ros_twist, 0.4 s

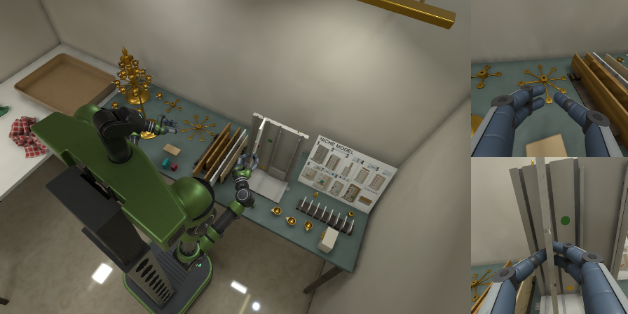R 569 -146 1076, 98 19 -5, 19 -98 -4, 3, tips 0 -10 145, 12 10 146, -12 10 146. L 519 337 973, 85 -14 -52, -14 -99 2, 13, tips 0 15 146, 12 -14 146, -12 -14 146. Base. Camera -175 -521 2276, 47 30 -83, 61 -79 6

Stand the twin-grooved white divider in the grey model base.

right_twist: {linear: {x: 0.013, y: -0.017, z: -0.050}, angular: {x: -0.04, y: -0.02, z: -0.10}}
right_gripper: {position: 0.000}
right_thumb: {thumb_x: 0.000, thumb_y: 0.000, thumb_z: 0.000}
right_index: {index_x: 0.000, index_y: 0.000, index_z: 0.000}
right_middle: {middle_x: 0.000, middle_y: 0.000, middle_z: 0.000}
left_twist: {linear: {x: 0.000, y: 0.000, z: 0.000}, angular: {x: 0.00, y: 0.00, z: 0.00}}
left_gripper: {position: 0.013}
left_thumb: {thumb_x: 0.000, thumb_y: 0.000, thumb_z: 0.000}
left_index: {index_x: 0.000, index_y: 0.000, index_z: 0.000}
left_middle: {middle_x: 0.000, middle_y: 0.000, middle_z: 0.000}
cmd_vel: {linear: {x: 0.000, y: 0.000}, angular: {z: 0.000}}
